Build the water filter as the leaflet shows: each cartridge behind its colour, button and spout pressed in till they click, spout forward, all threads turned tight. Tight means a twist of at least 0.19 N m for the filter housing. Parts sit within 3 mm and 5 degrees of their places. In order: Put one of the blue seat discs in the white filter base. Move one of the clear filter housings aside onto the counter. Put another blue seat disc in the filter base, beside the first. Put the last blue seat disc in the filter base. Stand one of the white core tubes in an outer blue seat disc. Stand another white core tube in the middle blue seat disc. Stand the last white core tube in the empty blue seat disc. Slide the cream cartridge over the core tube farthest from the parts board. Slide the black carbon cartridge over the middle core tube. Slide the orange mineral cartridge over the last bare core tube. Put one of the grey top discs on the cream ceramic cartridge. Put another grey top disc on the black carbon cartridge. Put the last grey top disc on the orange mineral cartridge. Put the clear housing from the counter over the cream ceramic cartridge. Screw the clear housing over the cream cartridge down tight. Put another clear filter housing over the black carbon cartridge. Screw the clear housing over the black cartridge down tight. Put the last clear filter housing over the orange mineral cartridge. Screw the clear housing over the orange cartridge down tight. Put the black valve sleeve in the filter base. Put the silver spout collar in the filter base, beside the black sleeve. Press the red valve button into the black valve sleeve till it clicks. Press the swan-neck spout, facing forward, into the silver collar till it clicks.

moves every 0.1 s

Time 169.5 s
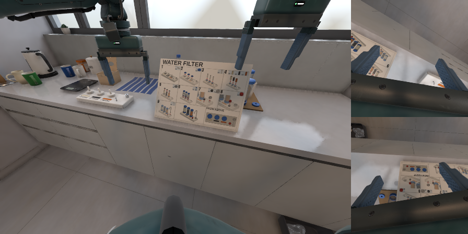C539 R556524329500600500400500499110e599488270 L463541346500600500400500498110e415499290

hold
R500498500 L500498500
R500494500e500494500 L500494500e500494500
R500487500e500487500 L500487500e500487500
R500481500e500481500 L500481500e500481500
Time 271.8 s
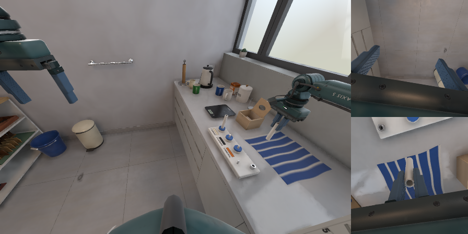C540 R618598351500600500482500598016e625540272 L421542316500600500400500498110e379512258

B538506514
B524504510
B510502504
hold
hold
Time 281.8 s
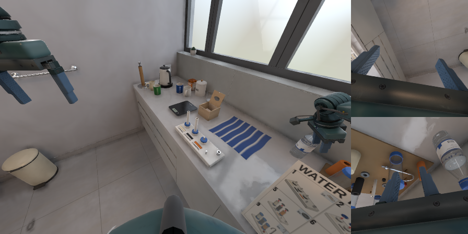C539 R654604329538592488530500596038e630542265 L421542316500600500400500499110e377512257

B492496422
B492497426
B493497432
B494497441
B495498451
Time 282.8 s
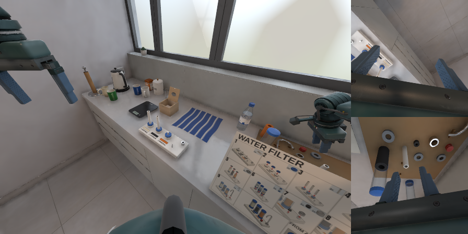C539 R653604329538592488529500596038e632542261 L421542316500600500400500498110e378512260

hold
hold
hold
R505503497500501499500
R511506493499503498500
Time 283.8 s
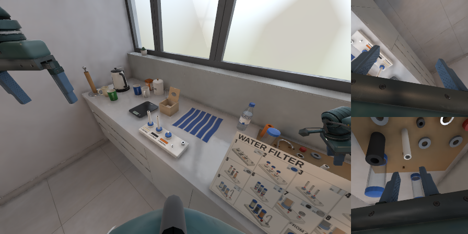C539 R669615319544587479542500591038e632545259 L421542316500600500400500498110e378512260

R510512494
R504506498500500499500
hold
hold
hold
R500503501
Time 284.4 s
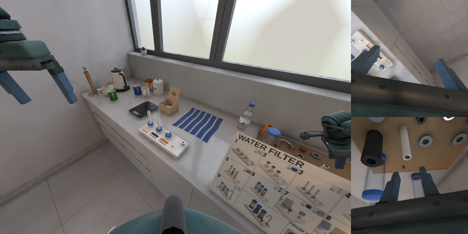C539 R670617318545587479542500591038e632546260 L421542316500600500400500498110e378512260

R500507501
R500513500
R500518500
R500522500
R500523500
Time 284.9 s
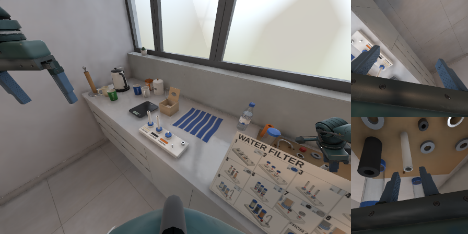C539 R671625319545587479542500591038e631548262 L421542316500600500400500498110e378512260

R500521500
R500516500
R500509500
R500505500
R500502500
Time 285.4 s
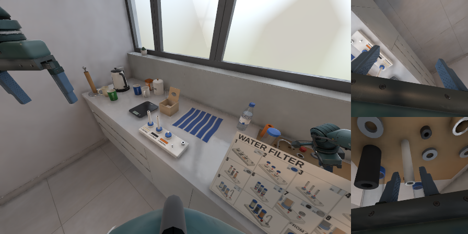C539 R671632319545587479542500591038e630550265 L421542316500600500400500498110e378512260

hold
hold
R500500500500500500470
hold
hold
hold
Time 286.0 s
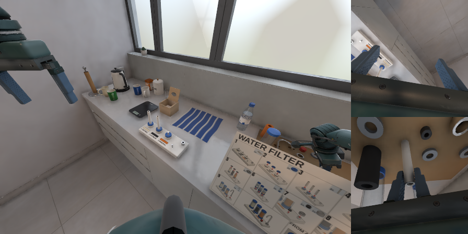C539 R670632319545587479542500591017e630550265 L421542316500600500400500498110e378512260

hold
hold
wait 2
R500494500
R499488500
R496477502500499500500
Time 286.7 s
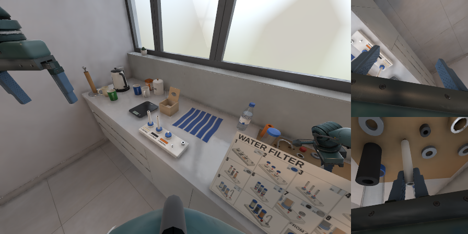C539 R670628319545587479542500591016e631549264 L421542316500600500400500498110e378512260

R491469504500497500500
R482464508500494500500
R474463511499490500500
R465466514499487500500
R459469516500485500500
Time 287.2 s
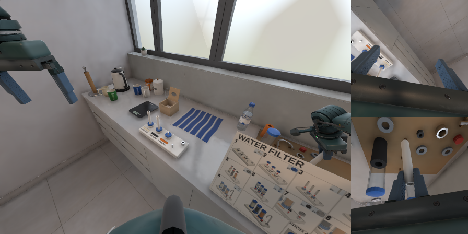C539 R657610324548587487526500596016e633545258 L421542316500600500400500498110e378512260

R456471517500485500500e500491501 Le500500500
R455472518500484501500e498490505
R454472518499483501500
R454473518499483500500
R455473518500484500500
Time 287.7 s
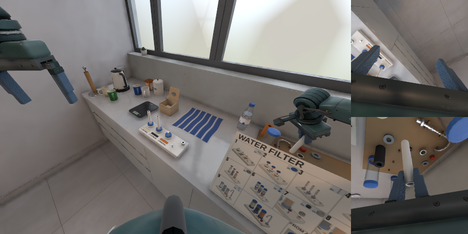C539 R634595333550586501497500600016e632541261 L421542316500600500400500498110e378512260

R454475518500484501500
R453477518500483501500
R452481519500483500500
R450486520500482500500
R448490520500482500500e486488524
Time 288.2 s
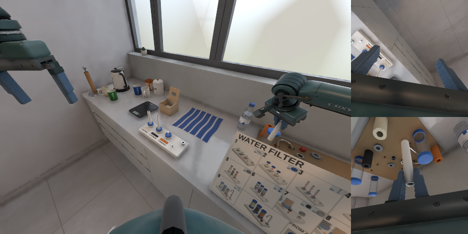C539 R611586342548587515470500595016e627537271 L421542316500600500400500498110e378512260

R448493519500481500500
R447493520500481500500
R447495520500481501500
R446495520500481501500
R446498520500481501500
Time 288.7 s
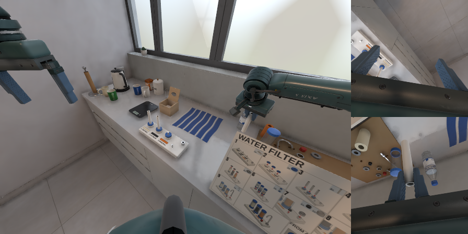C539 R581582353539587531437500577016e617532284 L421542316500600500400500498110e378512260

R446501520500481500500
R447506519500481500500
R447509519500481500500
R447511518500481501500
R447512519501481501500e471502521
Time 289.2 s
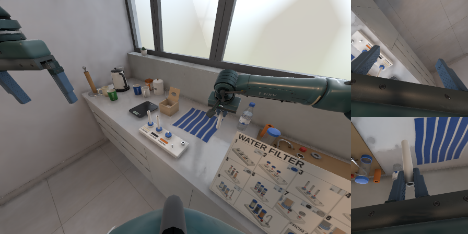C539 R553586363526587542415500552016e603533298 L421542316500600500400500498110e378512260

R447513518501481501500
R447513518500482500500
R447513518500482500500
R446513518500481500500
R447513518501481501500
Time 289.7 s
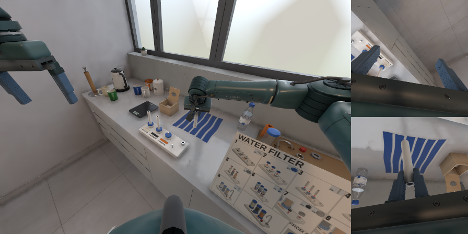C539 R525593372511587548402501521016e586536308 L421542316500600500400500498110e378512260

R447513518501481501500
R447512518501481501500
R447513517500481500500
R450516516500483500500
R455521514500484500500
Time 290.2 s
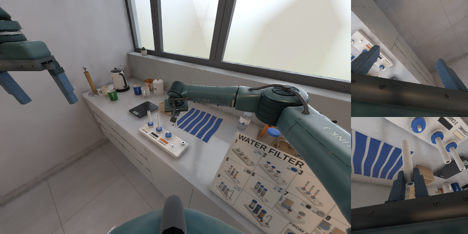C539 R499601381495587549401500489016e566542313 L421542316500600500400500498110e378512260

R466524511501488501500
R477525508501491501500
R488522504
R496516502500498500500
R500508501
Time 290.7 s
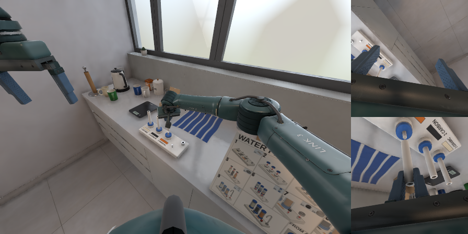C539 R490611384489587548403500478016e555550313 L421542316500600500400500499110e378512260

hold
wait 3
R500500500
R500501499
R499502499501500500500
R499504498
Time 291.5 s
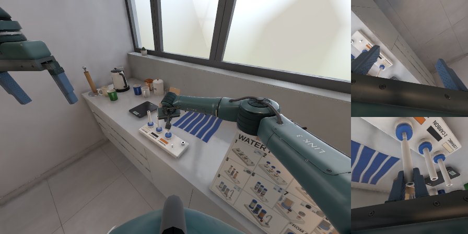C539 R490612384488586549403500478016e555551313 L421542316500600500400500498110e378512260

R499505498
R500505499
R500505500
R500506500
R500507499
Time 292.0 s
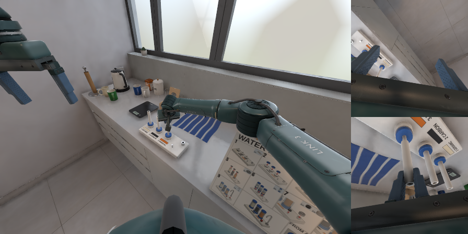C539 R489615383488586549403500478016e555552313 L421542316500600500400500498110e378512260

R500506499
R500506500
R500506500
R500506500
R500505500
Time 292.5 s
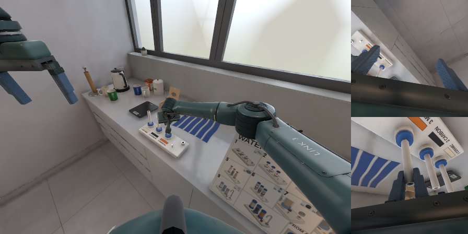C539 R489618383488586549403500478016e555554312 L421542316500600500400500498110e378512260

R500505500
R500505500
R500504500
hold
R500501500
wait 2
R500501500500500500515
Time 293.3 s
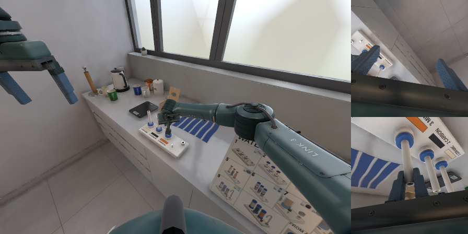C539 R489620383488586549403500478016e554555312 L421542316500600500400500498110e378512260

hold
hold
hold
R500497500
R500491500
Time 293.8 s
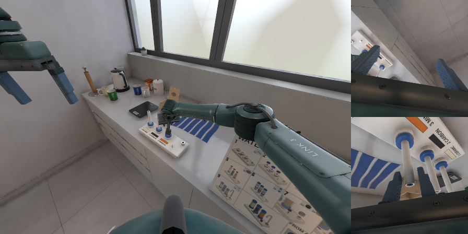C539 R489620383488586549403500478031e554555312 L421542316500600500400500498110e378512260

R501481500
R503469499
R510461496499501500500
R519459492497503500500
R530464487495504499500
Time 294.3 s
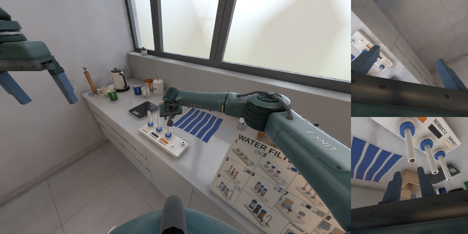C539 R494604381489587548402499479031e561546313 L421542316500600500400500498110e378512260

R539471483493504499500
R546477479491505499500
R550481477491506499500
R551483477491506498531
R551484477490506499500
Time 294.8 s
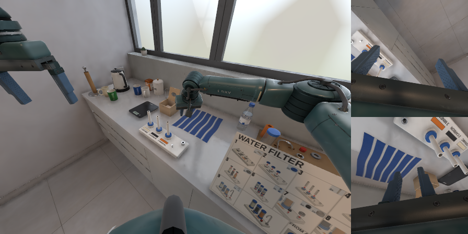C539 R516592371495593537401499488033e582537309 L421542316500600500400500498110e378512260

R551484477490506499500
R552483476490506499500
R552483476490506499500
R551483476491506499500
R551483477491506500500
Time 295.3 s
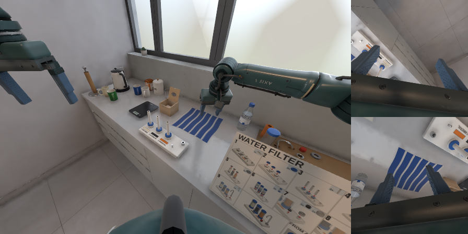C539 R543583359499598522400499499062e602533299 L421542316500600500400500498110e378512260

R551483477490506500500
R551484476490506500500
R551485476490506500500
R551488476490506500500e525498473
R552492476490507501500e523499473
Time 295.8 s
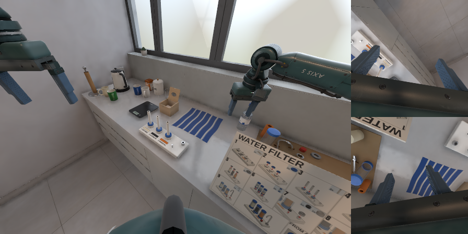C539 R566575348500600508400499508062e616532286 L421542316500600500400500498110e378512260

R551500476491507501500e521503474
R549509477491506501500e520508474
R546519478491505501500e517512477
R543528480492505501500e515513478
R540535481493505501500e513513479
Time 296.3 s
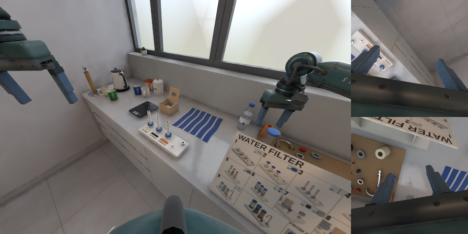C539 R593581335497600491402499520062e626536272 L421542316500600500400500499110e378512260

R538537482493504501500
R538539482493504501500
R537539483494504501500
R534541484494504501500
R529543486495504501500
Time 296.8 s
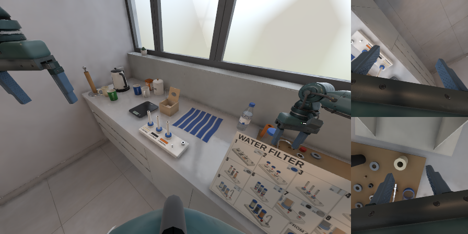C539 R613601326493598479404499527062e631542264 L421542316500600500400500498110e378512260

R521544490496503500500
R513542494
R507535497499500500500
R503524498
R501513500
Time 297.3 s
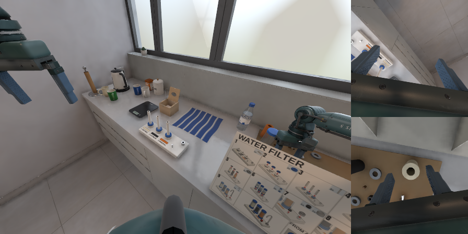C539 R619620323492597475405500530062e631547264 L421542316500600500400500498110e378512260

hold
hold
hold
hold
R500504500
R500509500500501500500
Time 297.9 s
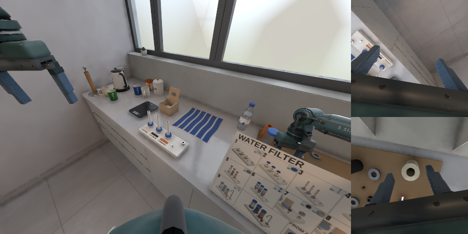C539 R619622323492597476405500530062e630547264 L421542316500600500400500498110e378512260

R499517499
R499523499
R500524499e497503507
R500522500
R500514501
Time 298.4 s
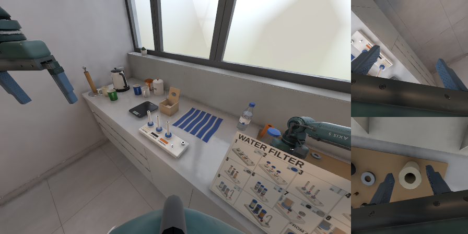C539 R619632323492597476405500531062e629549267 L421542316500600500400500498110e378512260

R500508500
R500503500
R500501500
hold
R500500500500500500468
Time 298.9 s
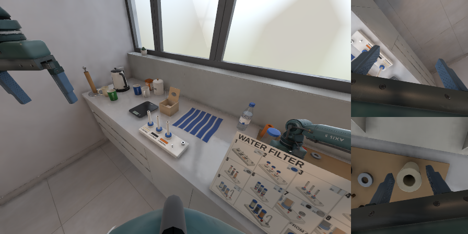C539 R619635323492597476405500531062e629550268 L421542316500600500400500498110e378512260

hold
hold
hold
hold
hold
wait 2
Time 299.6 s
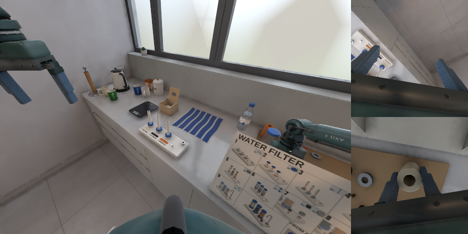C539 R619635323492597476405500531040e629550268 L421542316500600500400500498110e378512260

R500495500
R500488500
R499477501500501500500
R497468502
R493460505500503500500
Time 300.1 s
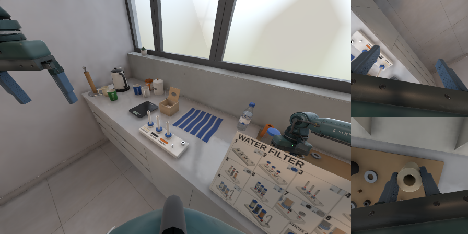C539 R619626323492597476405500531040e630548266 L421542316500600500400500498110e378512260

R489455508500505500500
R483457512500507500500
R477462517499510500500
R470468522499513500500
R465473526500515500500
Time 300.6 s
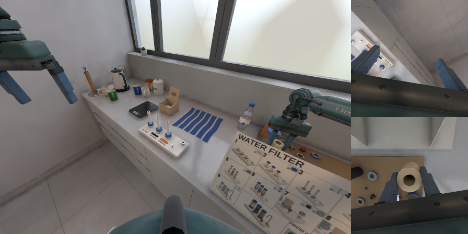C539 R609606330488597477411500545040e628544269 L421542316500600500400500498110e378512260

R462475528500516500500e486491524
R461475528500517500500e484489526
R462475528500517500500e483488524
R462477528501517500500
R466480525500515500500
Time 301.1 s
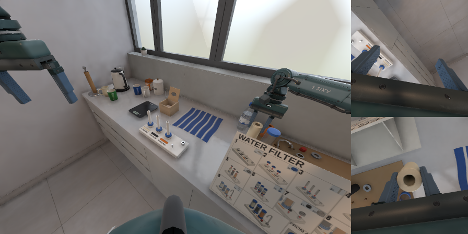C539 R587592346482597482430500572040e620538282 L421542316500600500400500498110e378512260

R471484521500513500500
R480490515500509500500
R488494509501505500500
R495497504
R498499501500501500500
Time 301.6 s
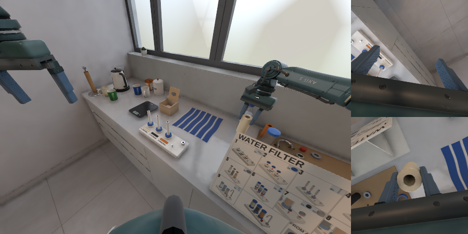C539 R579588351480597484439500579040e614536289 L421542316500600500400500499110e378512260

hold
hold
B500500501
B503503509
B507509524
B512515541
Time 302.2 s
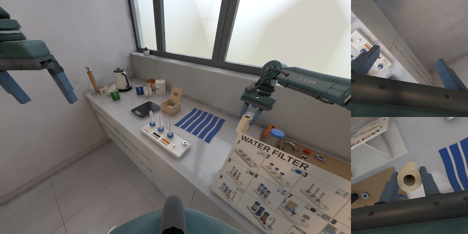C539 R579588351479597484439500580040e614536289 L420541316499600500400499498110e377512260

B516520555
B519524565
B520526571
B519526571
B518524566
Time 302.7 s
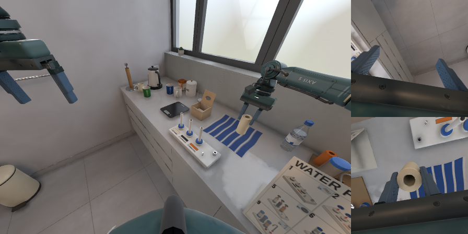C539 R579588351480597484439501579040e614536289 L421542316500600500400500498110e378512260

B516521555
B512515541
B507509525
B505503511
B513503511
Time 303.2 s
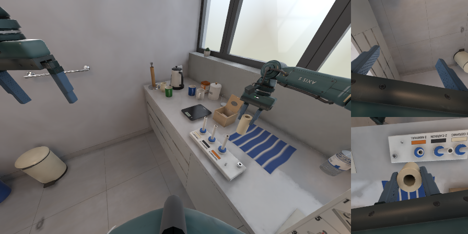C539 R579588351480597484439501579040e615536289 L421542316500600500400500499110e379512260

B528506520
B543510532
B549512536
B547512535
R501499499 B535509526
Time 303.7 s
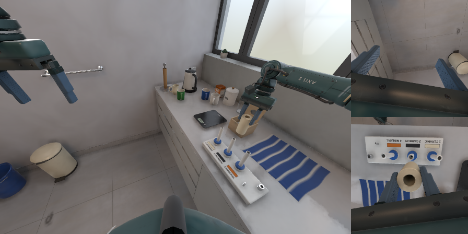C540 R579588351480597484439501579040e614536288 L421542316500600500400500498110e378512259

B518504514
hold
hold
hold
hold
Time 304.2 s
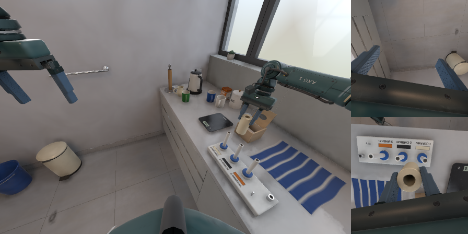C539 R579588352480597484439500580040e614536289 L421542316500600500400500499110e378512260

hold
hold
hold
R497500502500501500500
R493501505500503500500
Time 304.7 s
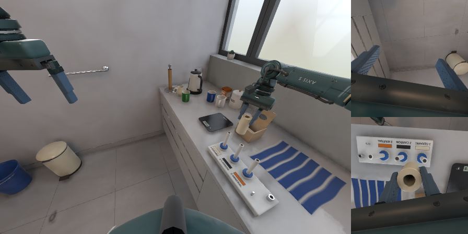C539 R579588352480597484440500580040e614536289 L421542316500600500400500498110e378512260

R488504509500506500500
R485507512500508500500
R483509512501508500500
R485510511501507500500
R490509508501505500500
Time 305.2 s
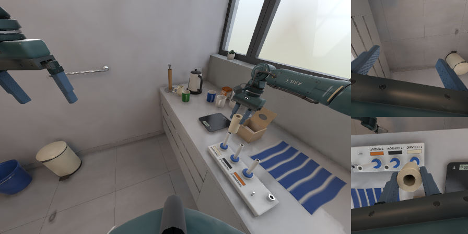C539 R572591357478597487450500587040e610538293 L421542316500600500400500498110e378512260

R495507504500503500500
R498504501
R499501500
hold
hold
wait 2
